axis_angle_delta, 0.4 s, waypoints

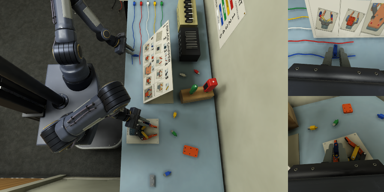R 442 -119 872, 78 -25 -57, -30 -95 0, 12. L 360 363 853, 70 -9 -71, -12 -99 0, 17. Base. Camera 431 -277 1917, 0 30 -96, 100 -3 -1

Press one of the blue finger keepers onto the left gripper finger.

right position: -1.1 1.1 -1.9; rotation: 0.08 0.02 1.00 4.5; gripper: 0.0
left position: 0.0 0.0 0.0
base: 0.0 0.0 0.0
